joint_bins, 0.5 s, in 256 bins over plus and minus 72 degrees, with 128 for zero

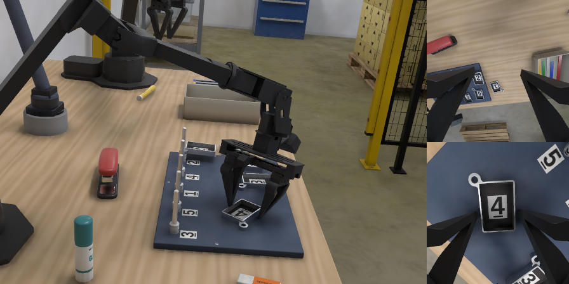R joints 25 38 72 -8 82 -33, 497 -296 25, -13 -22 -97, -87 49 1, 60. L joints 62 26 49 4 103 54, 272 39 247, -4 -6 -100, 16 99 -6, 66. Camera 488 -1099 472, -7 92 -38, 99 11 8

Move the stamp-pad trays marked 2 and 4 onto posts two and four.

128 128 128 128 128 128 133 128 128 128 128 128 128 255
